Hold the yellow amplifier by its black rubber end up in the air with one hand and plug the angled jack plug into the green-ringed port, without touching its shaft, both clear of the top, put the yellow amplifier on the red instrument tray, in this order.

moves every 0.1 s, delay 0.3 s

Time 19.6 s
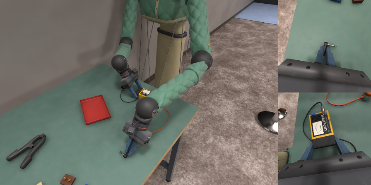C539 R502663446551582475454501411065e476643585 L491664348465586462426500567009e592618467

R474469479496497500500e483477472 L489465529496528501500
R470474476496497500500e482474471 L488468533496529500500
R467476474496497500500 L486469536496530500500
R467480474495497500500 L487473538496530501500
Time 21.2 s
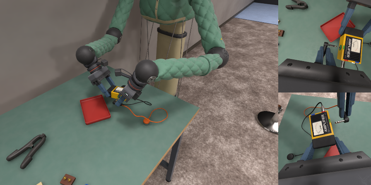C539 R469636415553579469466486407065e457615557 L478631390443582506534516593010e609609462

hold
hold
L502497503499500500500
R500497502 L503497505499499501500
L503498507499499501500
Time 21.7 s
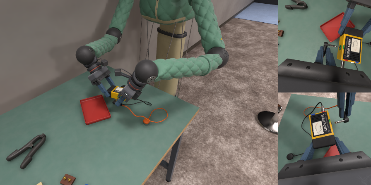C539 R469636415553579469466486407065e457615557 L478631390444582507534516593010e609609462

L503499508
L502499508
L502499508
L502499508
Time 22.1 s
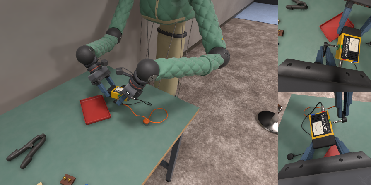C539 R469636415553579469466486407065e457615557 L479631392443582505533517593010e611609463

L503499508
L503499508
L503499508
L503499509
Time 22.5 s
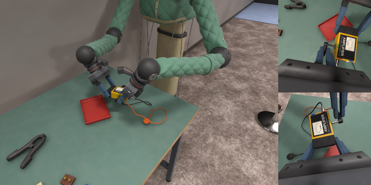C539 R469636415553579469466486407065e457615557 L480632394443582505533517593010e613610464

L503499510501500499500
hold
hold
hold
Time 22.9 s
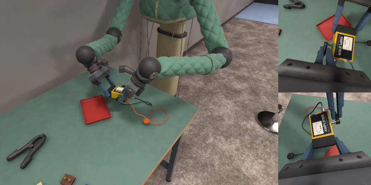C539 R469636415553579470467486407065e457615557 L481632397443582505532517593010e616610465

L499498501500502500500
L499498499499503500510
L499497499499502500508
hold
hold
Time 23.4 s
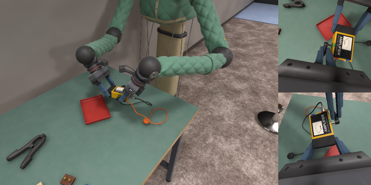C539 R469636415553579470467487407065e457615557 L481632397443582504532517593010e616610465

hold
L501492502e490501499
L502485502e491499498
L500484497
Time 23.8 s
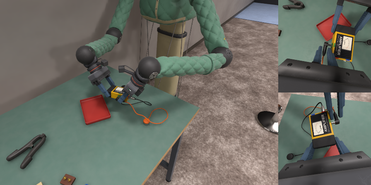C539 R469636415553579469466486407065e457615557 L481632396443582505534518592018e615610464

L497487492
L491493489
L486500488
L483510494
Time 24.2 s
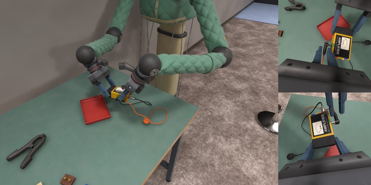C539 R469636415553579469466486407065e457614557 L481628396443582505534518592018e615609464

L484516501
L491512507
L499504509
L503499510
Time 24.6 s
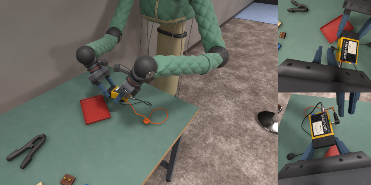C539 R469636415553579469466486407065e457614557 L476629391443582505534518592018e608608462

L503499511
L503500512
L503500512
L503500513
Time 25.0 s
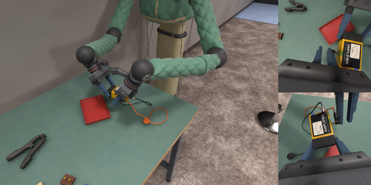C539 R469636415553579470467487407065e457614557 L474632393443582504534518592016e608610463

L503500515e496506504
hold
L501499508
hold
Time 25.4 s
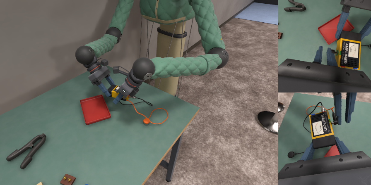C539 R469636416554579471469487406065e456614557 L475633396443582504533519592016e610611464

hold
L496497494
R498497498499505499500 L492495483
R493499502499506498500 L495491481501499500500
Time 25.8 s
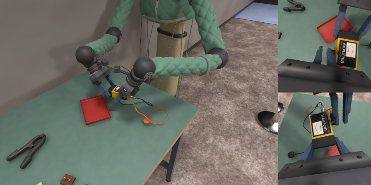C539 R469636416554579471469487406065e457614557 L476633397443582503533519592015e611612465

R485502508500508498500 L501488487501496500500
R475506513502514498500 L509482488500493500500
R466509517503519497500 L515476486500490500500
R460514520503522496500 L521474486500488500500
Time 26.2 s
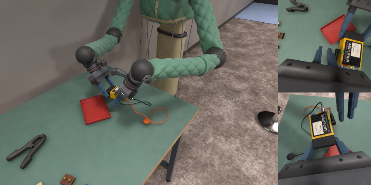C539 R467637416552579467462487408065e457615558 L474631390443582504532518593018e606610463

R458517520503524496500e492516521 L525474487500487500500e510495497
R460521519503523496500 L526477490500488500500e511496499
R465520516503521496500 L524481492500490500500e510496499
R473521513502518497500 L521483494500492500500e508495499
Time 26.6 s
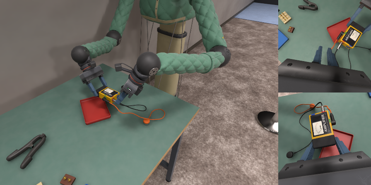C539 R455641421546579458441492420065e455623567 L480624385443582497520517596018e610607461

R482520509501514498500 L517487497500493500500
R491515506501509499500 L511490499499495500500
R496509503501506499500 L507494500
R498502501 L504496501500499500500
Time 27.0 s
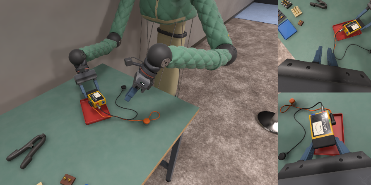C539 R439652428534579449417499444065e454631576 L491615381444582488504517598018e618604461

hold
hold
R500497502
R500497502499501500500
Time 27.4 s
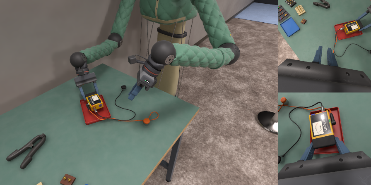C539 R437656429531579448413501450065e455632578 L493614380444582486501517598018e621603462

hold
R501497502499500500500
R501499502
R500505501
R499511501
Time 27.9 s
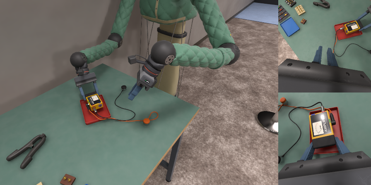C539 R437656429530579447413501451065e455633578 L493614380444582486501517598018e621603462

R500512502
R500510502
R500507502
R500504502
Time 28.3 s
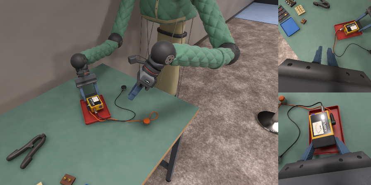C539 R437658428531579447413500450065e456633579 L493614380444582486501517598018e621603462

R500501501
R500499501
L500498501
hold
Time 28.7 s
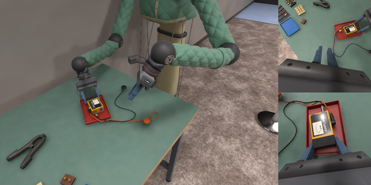C539 R437663429530579447413500451065e457634579 L493614380444582486501517598018e621603462

R500498502
hold
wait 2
R500498501500500500513
hold
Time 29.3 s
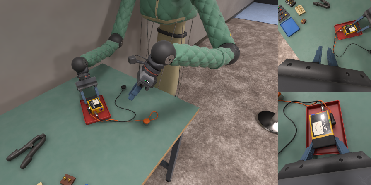C539 R437663429530579447413500451065e457634579 L493614380444582486501517598018e621603461

hold
hold
hold
R499489504
R498478506
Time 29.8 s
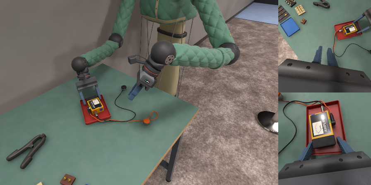C539 R437663429530579447413500451078e457634579 L493614380444582486501517598018e621603461

R495466509
R494460512
R493459513
R494461513e488493497
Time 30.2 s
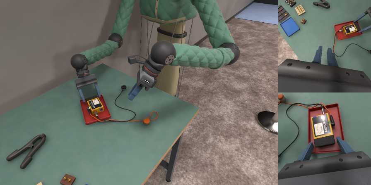C539 R436658430530579447413500451078e456634579 L493614380444582486501517598018e621603461

R494467511
R495475510
R497485506
R499493503
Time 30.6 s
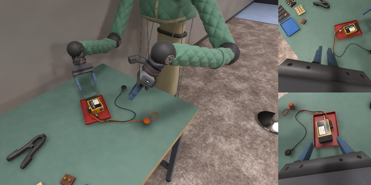C539 R433642435530579447413500451078e453633581 L493614380444582486501517598018e621603461

hold
hold
hold
hold
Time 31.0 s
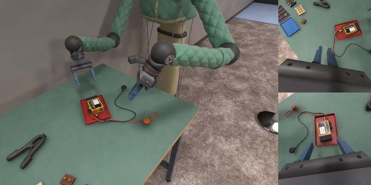C539 R432637436530579447413500451078e451633581 L493614380444582486501517598018e621604461

hold
hold
hold
hold
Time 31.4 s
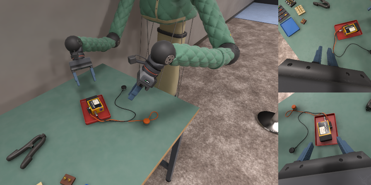C539 R432637437530579447413500451078e451633581 L493614380444582486501517598018e621604461

hold
hold
hold
hold
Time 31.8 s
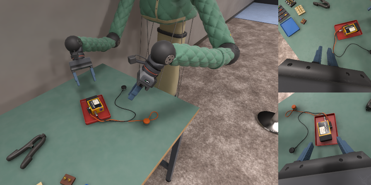C539 R432637437530579447413500451078e451633581 L493614380444582486501517598018e621604461

done
